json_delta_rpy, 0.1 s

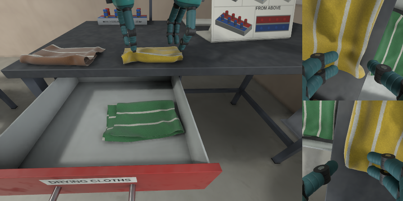R 598 -81 914, 0 10 -100, 96 27 3, 42, tips 0 -30 145, 12 29 146, -12 29 147. L 597 60 912, 4 -9 -100, -96 -27 -2, 42, tips 0 30 146, 12 -29 147, -12 -29 147. Base. Head 0 42. Camera 192 0 1040, 74 0 -67, 0 -100 0

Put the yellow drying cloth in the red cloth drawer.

{"right": {"position": {"x": -0.4, "y": 1.2, "z": -9.0}, "rotation": {"roll": 0.3, "pitch": 0.0, "yaw": -0.2}, "grip": 0.34}, "left": {"position": {"x": 0.0, "y": 0.7, "z": -8.8}}}
